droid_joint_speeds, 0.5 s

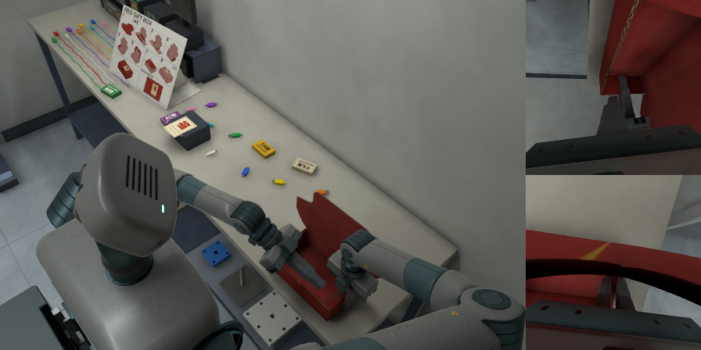R joints 86 27 -117 107 -104 64 -95, 527 -112 862, 0 0 -100, -1 -100 0, 9. L joints 40 37 -72 125 -138 43 10, 475 -55 944, 27 -79 -55, 95 32 -1, 0. Torso joints 809. Base. Camera -39 -393 1988, 46 51 -73, 74 -67 1

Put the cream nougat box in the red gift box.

[0.09, 0.03, 0.04, 0.08, 0.06, 0.06, 0.02, 0.81, 0.75, 0.29, -0.46, 0.00, 0.83, 0.18, -1.39, 1.00, 0.001, 0.000, 0.000, 0.000]
